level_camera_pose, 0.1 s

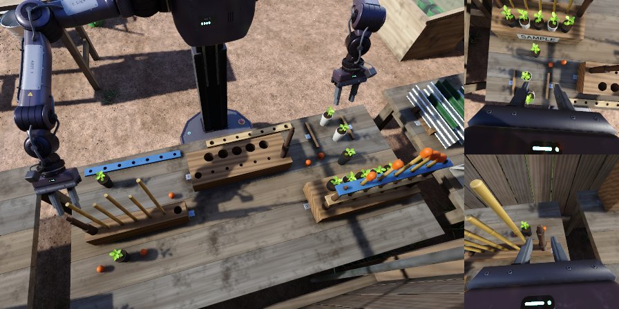R -490 792 233, 18 70 -69, -97 0 -26, 38. L 427 768 648, 9 94 -33, -97 0 -26, 52. Base. Camera 1780, 1 88 47, 100 -1 0
R378698308518570431403500474038 L607692412509594467403500474052 B500500500

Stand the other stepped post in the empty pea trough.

R378701306518570431403500474038
